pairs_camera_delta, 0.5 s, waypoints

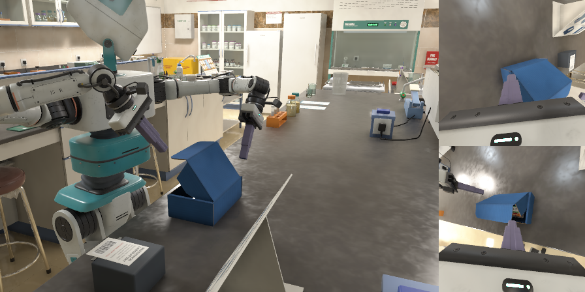R -165 3 1077, 49 67 56, -35 74 -57, 0. L 83 32 1283, -23 95 -23, -35 -30 -89, 0. Base. Camera 544, 0 -96 -29

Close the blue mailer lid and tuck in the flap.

R: position x=+36 y=-2 z=+61 | L: position x=-33 y=+24 z=-68 grip=+1 | base forward=+0 left=+0 turn_left=+0.0
